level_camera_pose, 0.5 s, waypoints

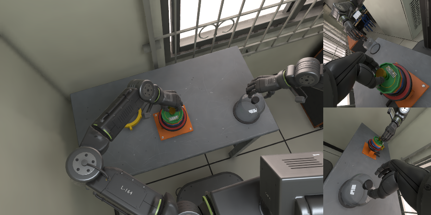R 319 872 383, 0 100 0, -99 0 11, 44, tips 12 11 105, 18 68 105, 3 67 105, -10 68 102, -23 70 92. L -12 888 341, 0 100 0, -100 0 -9, 19, tips 13 -24 104, 17 -57 105, 4 -54 104, -11 -51 102, -24 -53 92. Base. Camera 1044, -5 93 37, 100 6 0
R580718346500600500401500511044t500500500i500500500m500500500r500500500l500500500 L497722335500600500400500491019t500500500i500500500m500500500r500500500l500500500 B500500500

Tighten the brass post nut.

Rm499500500 L498722336500600500405500531003t504467484i499522492m500507497
